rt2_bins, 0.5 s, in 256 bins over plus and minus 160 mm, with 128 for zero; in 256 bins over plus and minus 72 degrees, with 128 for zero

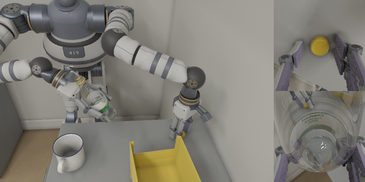R 416 136 115, 28 82 -50, 79 -49 -37, 59. L 467 416 20, 0 0 -100, 60 -80 0, 52. Camera 973 196 590, -80 8 -60, 8 100 3

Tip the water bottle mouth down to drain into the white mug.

0 140 142 114 92 112 151 139 128 128 128 128 128 128 145
